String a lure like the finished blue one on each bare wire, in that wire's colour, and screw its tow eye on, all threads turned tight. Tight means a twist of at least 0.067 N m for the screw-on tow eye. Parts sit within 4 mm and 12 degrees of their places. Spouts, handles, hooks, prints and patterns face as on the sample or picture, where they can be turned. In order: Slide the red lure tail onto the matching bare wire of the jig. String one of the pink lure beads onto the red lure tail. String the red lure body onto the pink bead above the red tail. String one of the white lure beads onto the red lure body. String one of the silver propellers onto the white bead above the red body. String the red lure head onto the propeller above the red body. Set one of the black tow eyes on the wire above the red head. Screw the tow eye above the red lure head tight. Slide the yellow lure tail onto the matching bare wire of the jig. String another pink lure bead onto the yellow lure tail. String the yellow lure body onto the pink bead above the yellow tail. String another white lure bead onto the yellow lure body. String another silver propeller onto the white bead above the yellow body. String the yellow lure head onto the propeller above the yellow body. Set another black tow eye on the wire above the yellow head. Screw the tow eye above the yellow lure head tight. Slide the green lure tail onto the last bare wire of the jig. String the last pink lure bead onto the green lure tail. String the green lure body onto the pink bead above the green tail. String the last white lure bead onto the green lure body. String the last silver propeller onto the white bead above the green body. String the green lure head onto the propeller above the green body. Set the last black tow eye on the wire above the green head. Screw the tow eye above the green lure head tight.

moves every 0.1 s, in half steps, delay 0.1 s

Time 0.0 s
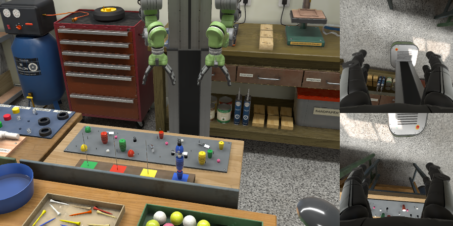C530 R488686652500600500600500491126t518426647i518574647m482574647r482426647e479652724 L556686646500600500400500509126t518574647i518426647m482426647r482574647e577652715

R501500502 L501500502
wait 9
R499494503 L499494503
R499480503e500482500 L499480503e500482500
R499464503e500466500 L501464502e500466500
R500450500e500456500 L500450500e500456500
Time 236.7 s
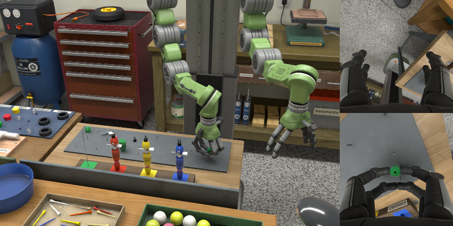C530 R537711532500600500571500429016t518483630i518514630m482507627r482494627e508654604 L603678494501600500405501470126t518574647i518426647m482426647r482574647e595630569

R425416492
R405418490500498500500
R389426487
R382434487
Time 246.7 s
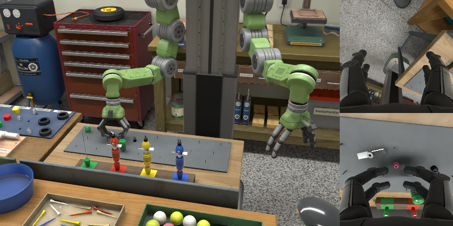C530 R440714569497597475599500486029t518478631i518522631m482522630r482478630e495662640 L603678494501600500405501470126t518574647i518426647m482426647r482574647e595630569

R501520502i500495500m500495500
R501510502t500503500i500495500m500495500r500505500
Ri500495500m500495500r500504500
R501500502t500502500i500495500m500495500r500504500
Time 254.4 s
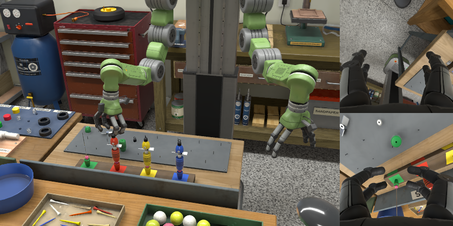C530 R442692541490599489573500432043t518471630i518529631m482529631r482471631e482655614 L603678494501600500405501470126t518574647i518426647m482426647r482574647e595630569

R520552521513500487500
R512536516508500493500
R506520510
R504510507502500499500
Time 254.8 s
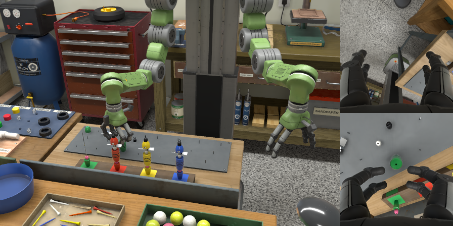C530 R448704546499600499573500432043t518471630i518529631m482529631r482471631e482656615 L603678494501600500405501470126t518574647i518426647m482426647r482574647e595630569

R502504503
hold
hold
hold
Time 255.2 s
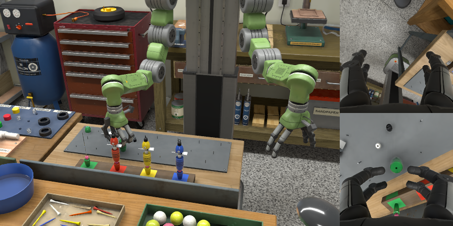C530 R448706547500600500573500432043t518471630i518529631m482529631r482471631e482657615 L603678494501600500405501470126t518574647i518426647m482426647r482574647e595630569

hold
R501514502t500506500i500494500m500494500r500506500
R501528502t500511500i500489500m500489500r500511500
R501526502t500511500i500488500m500488500r500512500
R501514502t500508500i500489500m500489500r500511500
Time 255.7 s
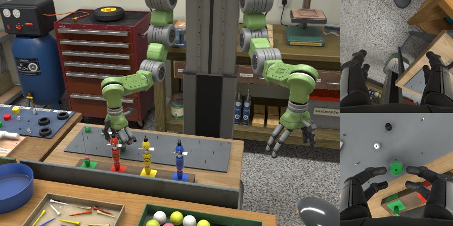C530 R448709547500600501573500432033t518476631i518525631m482525631r482475631e483657615 L603678494501600500405501470126t518574647i518426647m482426647r482574647e595630569

R501506502t500497501i500499500m500495500r500505500
Rt500495499i500498499m500499499r500501499
Rt500498498i500495497m500497497r500503497
Rt500502498i500491496m500494496r500506496
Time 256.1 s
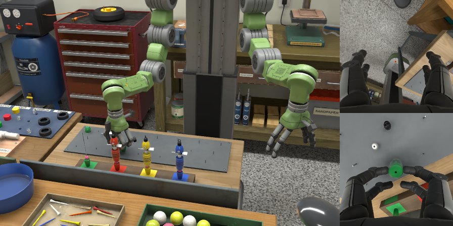C530 R448711547500600500573500432026t518478631i518520631m482516631r482485631e483657615 L603678494501600500405501470126t518574647i518426647m482426647r482574647e595630569

Rt500504498i500491496m500493496r500507496
R499496503t500508497i500489496m500492497r500508497
R499482503i500490497m500494499r500506499
R498464501t500508498i500489497
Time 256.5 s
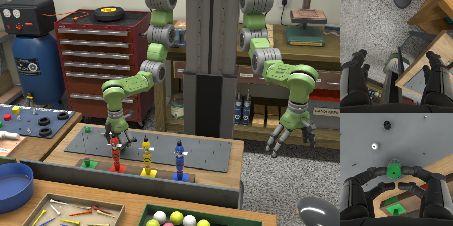C530 R448711547500600500573500432023t518477630i518516629m482509626r482491626e483658615 L603678494501600500405501470126t518574647i518426647m482426647r482574647e595630569

R495438496i500489495
R490416492r500502499
R482396483
R476388475
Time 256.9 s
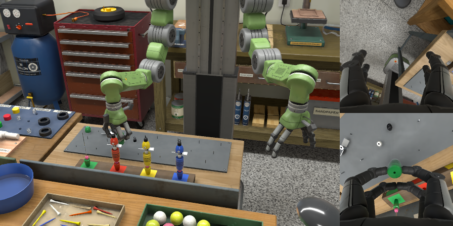C530 R447699546499600500573500432022t518478631i518516631m482507627r482493627e481655613 L603678494501600500405501470126t518574647i518426647m482426647r482574647e595630569

R465386465
R458388458
R448394449
R441408442
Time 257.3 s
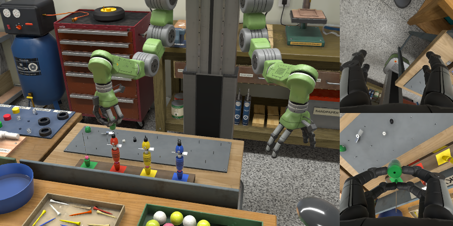C530 R441676539500600500573500432022t518478631i518516631m482507627r482493627e475641602 L603678494501600500405501470126t518574647i518426647m482426647r482574647e595630569

R436432436
R433460435
R437486438
R446502446
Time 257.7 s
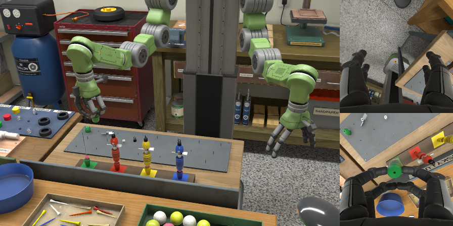C530 R428662526500600501573501432022t518478631i518516631m482507627r482493627e464626588 L603678494501600500405501470126t518574647i518426647m482426647r482574647e595630570

R461512463
R476516480
R490516492
R498510501
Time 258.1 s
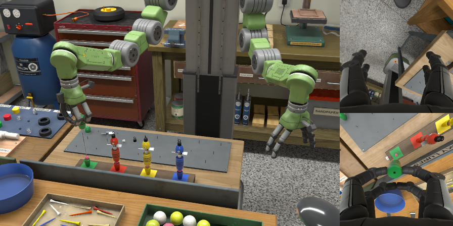C530 R419663516500600501573501432022t518478631i518516631m482507627r482493627e458621580 L603678494501600500405501470126t518574647i518426647m482426647r482574647e595630570

R502506503
hold
hold
hold
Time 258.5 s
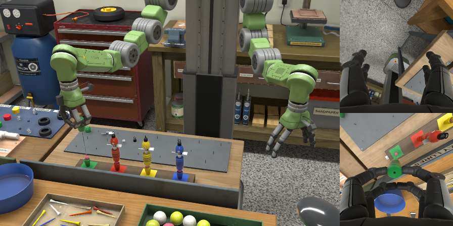C530 R418665516500600500573500432022t518478631i518516631m482507627r482493627e458622580 L603678494501600500405501470126t518574647i518426647m482426647r482574647e595630570

hold
hold
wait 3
R503498505
Ri500488493m500498499
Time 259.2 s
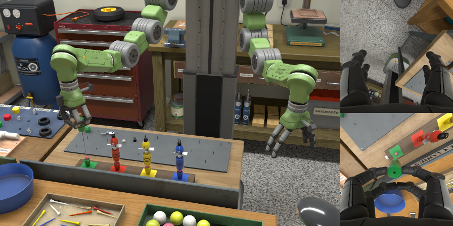C530 R418665516500600500573500432022t518478631i518516631m482507627r482493627e458623580 L603678494501600500405501470126t518574647i518426647m482426647r482574647e595630570

hold
hold
R501500502
R503502501
R503510501
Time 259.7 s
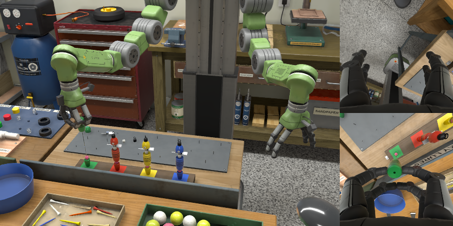C530 R418665516500600500573500432022t518478631i518516631m482507627r482493627e458623580 L603678494501600500405501470126t518574647i518426647m482426647r482574647e595630570

R502520503
R502534503
R502546503
R502566503
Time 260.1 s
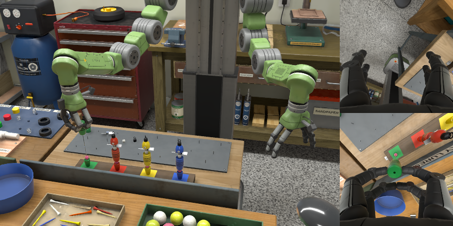C530 R419670516500600500573500432022t518478631i518516631m482507627r482493627e458625580 L603678494501600500405501470126t518574647i518426647m482426647r482574647e595630570

R500580504
R500580504
R500568504
R502550503497500499500
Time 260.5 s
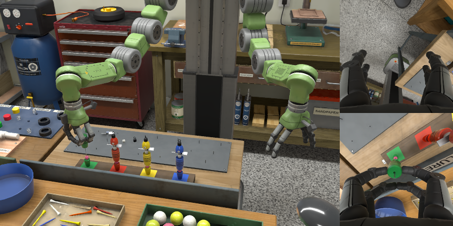C530 R419685516500600501573501432022t518478631i518516631m482507627r482493627e459629581 L603678494501600500405501470126t518574647i518426647m482426647r482574647e595630570

R502534503
R500516504
hold
R502500503
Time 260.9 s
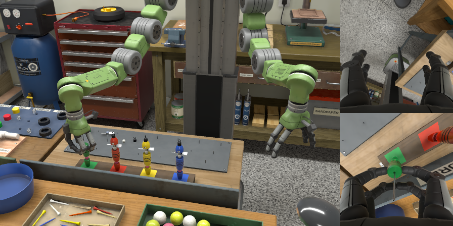C530 R419693516500600500573500432022t518478631i518516631m482507627r482493627e459631582 L603678494501600500405501470126t518574647i518426647m482426647r482574647e595630570

hold
Rt500505498i500491495
Rt500502500i500497499m500499500r500501500
R501500502t500499500i500501500m500501500r500499500
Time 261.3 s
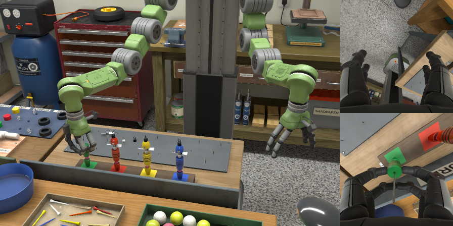C530 R419694516500600500573500432022t518478631i518516631m482507627r482493627e459631582 L603678494501600500405501470126t518574647i518426647m482426647r482574647e595630570

Rt500499500i500501500
R502500503t500498499i500502500m500502500r500498500
R500500504t500498500i500502500m500503500r500497500
R500498504t500495500i500505500m500508501r500492501
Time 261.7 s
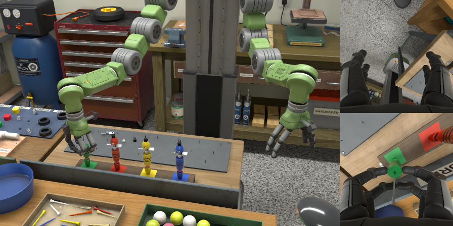C530 R419694516500600500573500432026t518477631i518518632m482508627r482492627e459631582 L603678494501600500405501470126t518574647i518426647m482426647r482574647e595630570

R502482503t500494500i500508499m500515502r500484502
R504464507500502500500t500497500i500506499m500515503r500485503
R516452518500508500500t500501499
R528448535500514500500t500503500
